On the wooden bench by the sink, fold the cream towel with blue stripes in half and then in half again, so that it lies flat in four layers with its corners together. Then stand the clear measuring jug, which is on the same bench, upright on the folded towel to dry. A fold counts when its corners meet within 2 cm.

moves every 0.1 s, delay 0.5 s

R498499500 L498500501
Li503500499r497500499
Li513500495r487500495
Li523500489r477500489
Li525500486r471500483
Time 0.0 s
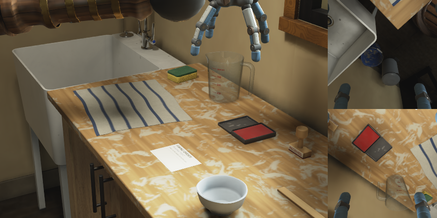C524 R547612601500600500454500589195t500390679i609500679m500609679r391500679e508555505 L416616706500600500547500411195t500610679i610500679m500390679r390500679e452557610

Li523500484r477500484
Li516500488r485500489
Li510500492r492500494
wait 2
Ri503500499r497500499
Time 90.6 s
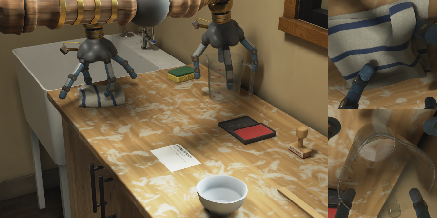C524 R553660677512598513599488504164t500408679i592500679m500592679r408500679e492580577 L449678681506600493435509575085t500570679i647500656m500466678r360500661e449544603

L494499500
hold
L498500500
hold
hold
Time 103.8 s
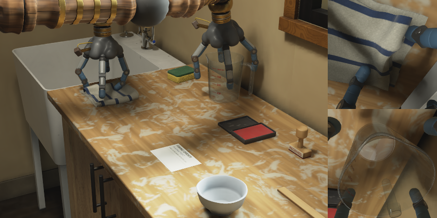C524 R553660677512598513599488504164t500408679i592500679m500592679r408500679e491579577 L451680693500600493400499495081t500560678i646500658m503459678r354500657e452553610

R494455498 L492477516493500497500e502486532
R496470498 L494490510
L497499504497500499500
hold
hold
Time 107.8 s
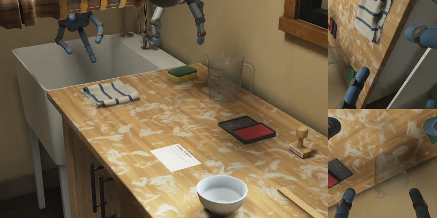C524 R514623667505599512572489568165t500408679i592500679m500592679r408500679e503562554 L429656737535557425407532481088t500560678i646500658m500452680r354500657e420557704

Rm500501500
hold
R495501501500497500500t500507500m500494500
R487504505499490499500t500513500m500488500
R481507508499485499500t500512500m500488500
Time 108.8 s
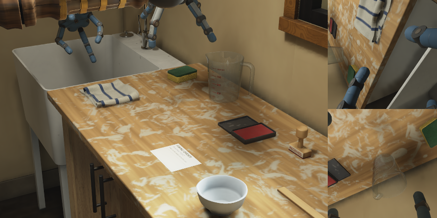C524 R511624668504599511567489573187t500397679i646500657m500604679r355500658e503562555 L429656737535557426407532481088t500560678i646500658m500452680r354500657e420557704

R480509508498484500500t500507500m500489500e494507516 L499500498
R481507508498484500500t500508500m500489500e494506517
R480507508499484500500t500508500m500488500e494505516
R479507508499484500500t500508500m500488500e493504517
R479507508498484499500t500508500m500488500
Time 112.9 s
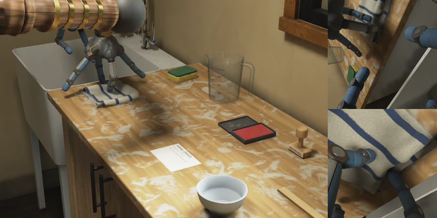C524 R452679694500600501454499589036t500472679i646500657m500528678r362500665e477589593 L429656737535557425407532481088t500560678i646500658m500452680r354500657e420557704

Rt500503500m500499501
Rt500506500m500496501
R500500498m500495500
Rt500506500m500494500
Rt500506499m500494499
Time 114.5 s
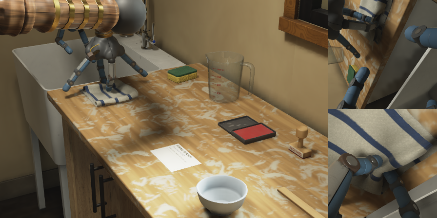C524 R453679694500600501454499589007t500488679i646500657m500514680r356500659e477589593 L429656737535557426407532481088t500560678i646500658m500452680r354500657e420557704

Rt500518489i493500506m499475484r505500504
Rt500520489i492500506m499473483r509500507
Rt500519489i492500506r509500507
Ri492500506r508500506
R500496497i492500505r508500505
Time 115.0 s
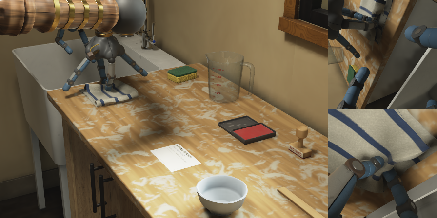C524 R453679694500600501454499589001t500491681i646500657m501512681r356500659e477589593 L429656737535557426407532481088t500560678i646500658m500452680r354500657e420557704

R502492494i492500505r508500505
R504486491i492500505r508500505
R504481488i492500505r508500505
R505476485499499500500i491500505r507500504e509488492
R507472483i491500504r504500502e511484489
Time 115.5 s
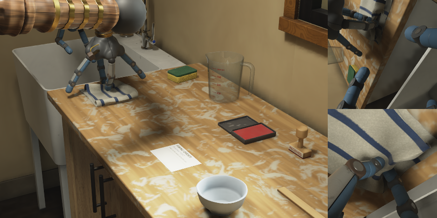C524 R453679694500600501454499589000t500492680i635500666m501512681r365500667e477589593 L429656737535557426407532481088t500560678i646500658m500452680r354500657e420557704

R505477487499500501500i493500503r502500501
R502489493i495500502r502500501
Rr502500501
hold
hold
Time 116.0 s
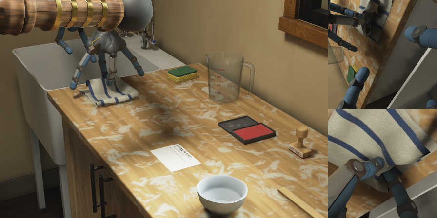C524 R455671689501600501453500588000t500492680i623500674m501512681r377500674e482585588 L429656737535557425407532481088t500560678i646500658m500452680r354500657e420557704

Rr501500500
hold
Rr501500500
Rr503500501
R503493491503500501500
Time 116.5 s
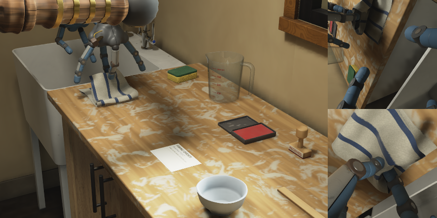C524 R457665686500600500453500588000t500492680i616500677m501512681r381500676e485582586 L429656737535557425407532481088t500560678i646500658m500452680r354500657e420557704

R508486480507500503500
R514481469511500505500e529502449
R516480462513500506500e530507436
R517485459515501507500e526514430
R518494459515501508500e520522424
R518506459514500508500e511532425
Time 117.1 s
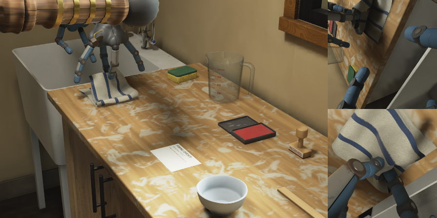C524 R457665685499600501453499588000t500492680i616500677m501512681r384500677e487582584 L429656738535557425407532481088t500560678i646500658m500452680r354500657e420557704

R517515461515499507500e502539426
R516522462515500507500e493544428
R516526461514500507500e485546430
R516528462513500507500e479544436
R514527464512500506500e475540444
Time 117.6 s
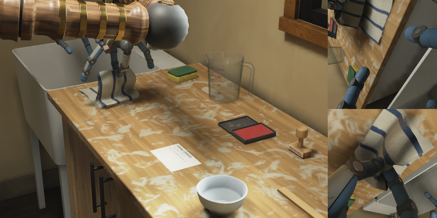C524 R466657667488596525456472585000t500493680i616500677m501512681r384500677e504587548 L429656737535557425407532481088t500560678i646500658m500452680r354500657e420557704

R512522471511500505500e476532456
R509516478508500504500
R506510486504500502500
hold
hold
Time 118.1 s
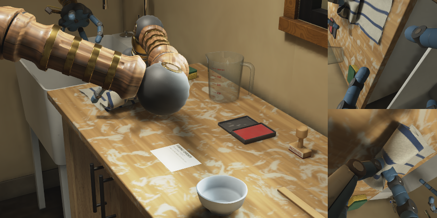C524 R476669647474583549461444574000t500493680i616500677m501512681r384500677e501610508 L429656737535557425407532481088t500560678i646500658m500452680r354500657e419557704

hold
hold
Lt500497500i502500498m500497499r498500498
Lt500492500r500500499
Li493500506m500497499r507500506
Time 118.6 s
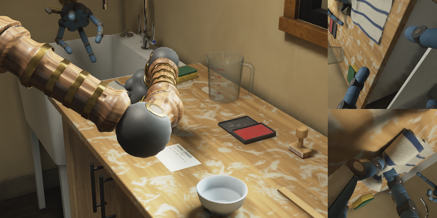C524 R481676638469574559465433566000t500493680i616500677m501512681r384500677e493621492 L429656737535557426407532481088t500560678i646500658m500452680r354500657e419557704

Li493500506m500497499r507500506
Lr507500506
Li493500505r507500505
Li493500505r507500505
Li493500505r507500505
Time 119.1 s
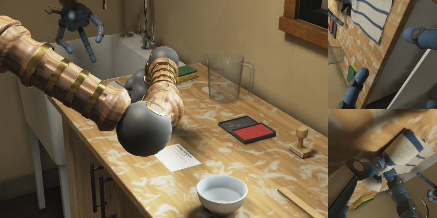C524 R481676638469575559465434566000t500493680i616500677m501512681r384500677e493620493 L429656737535557426407532481085t500555679i647500656m500450680r354500657e419557704

Li493500505r507500505
Li493500505r507500505
Li493500505r507500505
Li492500505r508500504
Li492500504r508500504
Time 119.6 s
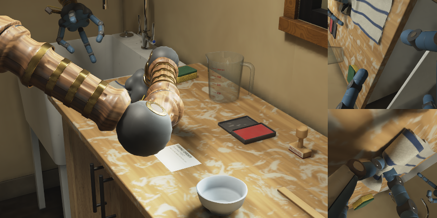C524 R481676638469575559465434566000t500493680i616500677m501512681r384500677e493620493 L429656737535557426407532481084t500552678i636500666m500448679r365500665e419557704

R499500498501500500500 Li492500504r508500504
Li492500504r508500504
R499499499 Li492500504r508500504
L499498498i492500504r508500504
Li492500503r508500503
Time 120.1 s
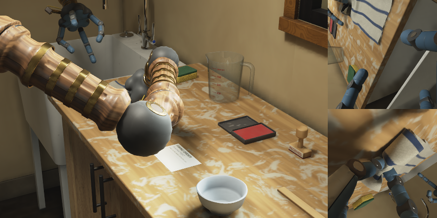C524 R481676638469575559465434566000t500493680i616500677m501512681r384500677e493620493 L429656737535557426407532481084t500552678i626500673m500448679r375500673e419557704

L500499498i492500503r508500503
Li492500503r508500503
Li492500503r508500503
L503499491504501501500i492500503r508500503
L509499477511504502500i492500503r508500502
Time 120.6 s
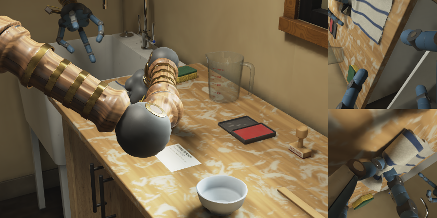C524 R481676638469574559465433566000t500493680i616500677m501512681r384500677e492621492 L429655737535557426407532481084t500552678i614500678m500448679r387500678e419557704

L515499466516506504500i492500502r508500502e535475449
L517499462517506505500i492500502r508500502e534473442
L516499462517506504500i492500502r508500502
L515500464517506504500i492500502r508500502
L514500465518506505500i491500502r508500502
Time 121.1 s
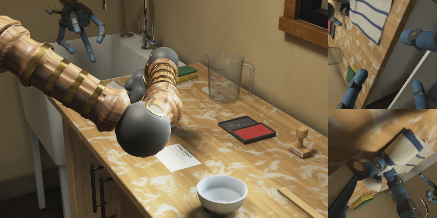C524 R481676639469574559465433566000t500493680i616500677m501512681r384500677e492621492 L430656735534560428407532483084t500552678i602500682m500448679r398500682e421556702

L514500464517506504500i491500502r509500501e519485430
L515501464517506504500i491500501r509500501e513486431
L515501465517506504500r509500501
L514503467517506504500i496500500r508500501
L512505470516506504500i496500500r507500500
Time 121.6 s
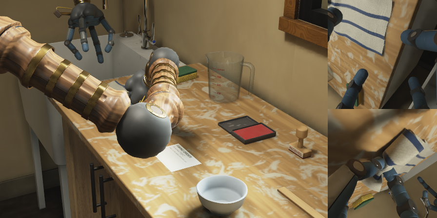C524 R481676638469574559465433566000t500493680i616500677m501512681r384500677e493621492 L439657716521583448403526503084t500552679i591500686m500448679r410500685e440542672

L513512468515505504500i496500500e499509434
L514522464514504504500i496500500r503500500e497517435
L514530464513504503500i496500500r504500500e495522440
L512531471511504502500
L507528481508503502500i497500500
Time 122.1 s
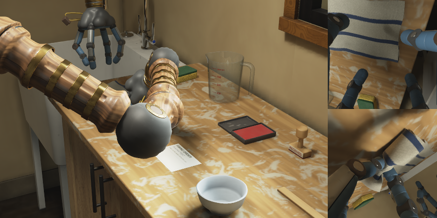C524 R481676638469574559465433566000t500493680i616500677m501512681r384500677e493621492 L448659699509596475403514520084t500552679i581500687m500448679r422500687e449535632

L502524492r502500499
L500516498i498500500
Li498500499r502500499
Lr503500499
Li498500500r503500499
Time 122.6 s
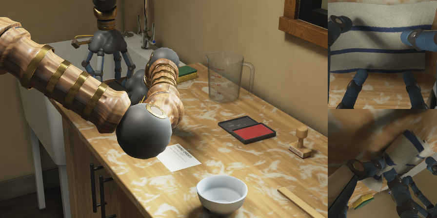C524 R481676638469574560465433566000t500493680i616500677m501512681r384500677e493621492 L456673683500600498404501529084t500552679i576500687m500448679r428500686e448544599

L498500500i497500500r503500499
Li496500500r504500499
Li497500499r504500499
L499500501r504500499
Li498500499r504500499
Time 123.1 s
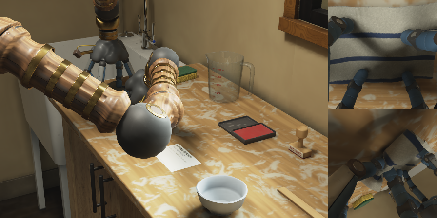C524 R481676638469574560465433566000t500493680i616500677m501512681r384500677e493621492 L457678682500600500405500530084t500552679i573500686m500448679r431500685e449550595

Li497500499
Li496500499r503500499
Li496500499r503500499
Li496500499r503500499
Li496500499r503500499
Li496500499r503500499
Li496500499
Lr503500499
Li497500499
Li497500499r502500499
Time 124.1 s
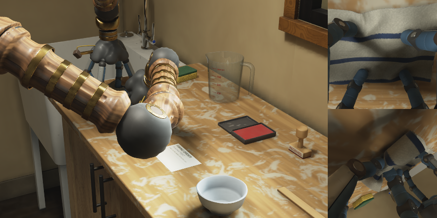C524 R481676638469574560465433566000t500493680i616500677m501512681r384500677e493621492 L457678682500600500405500530084t500552679i564500684m500448679r441500682e449550595

Lr502500499
Li497500499r502500499
Lr502500499
Li497500499r502500499
hold
Li498500499
Li498500499
Li498500499
L499496500i498500499
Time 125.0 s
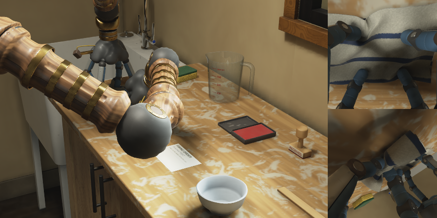C524 R481676638469574560465433566000t500493680i616500677m501512681r384500677e493621492 L457678682500600500405500530084t500552679i558500682m500448679r446500680e449550595

L499489500i498500499e499492501
L499484500i498500499
L498483501
L498488501
L499494501
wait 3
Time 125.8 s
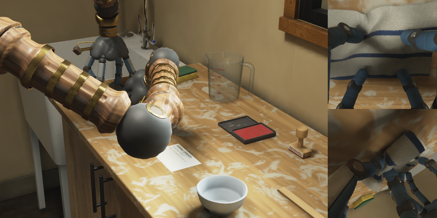C524 R481676638469574560465433566000t500493680i616500677m501512681r384500677e493621492 L457674682500600500405500530084t500552679i553500679m500448679r447500679e448546595

hold
hold
L498500501
hold
L498500501
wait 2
L490504513
L483509524e509509523
